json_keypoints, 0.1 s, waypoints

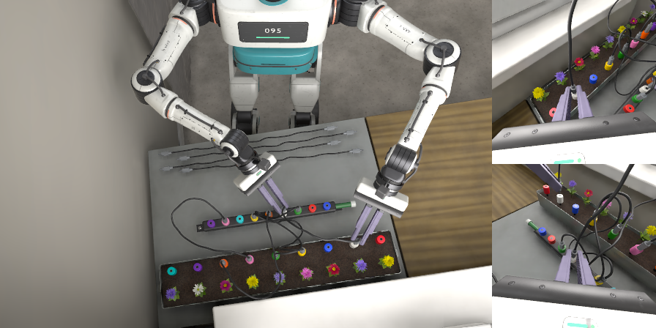R 628 40 883, 49 51 -71, 72 -69 0, 14. L 717 257 925, 65 -29 -71, -40 -91 0, 14. Base. Camera 919 28 2081, -33 -8 -94, -5 100 -6
{"right": {"points": [569.0, -21.2, 968.4, 615.2, 51.4, 883.1, 639.8, 27.8, 883.2]}, "left": {"points": [639.1, 291.1, 1009.3, 710.0, 241.2, 924.6, 723.8, 272.4, 924.7]}, "base": [0.0, 0.0, 0.000]}

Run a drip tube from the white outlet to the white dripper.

{"right": {"points": [570.4, -21.3, 966.1, 621.7, 46.5, 880.8, 636.3, 32.6, 880.8]}, "left": {"points": [639.1, 289.9, 1002.7, 712.9, 246.4, 918.0, 721.0, 264.8, 918.1]}, "base": [0.1, 0.0, 0.000]}
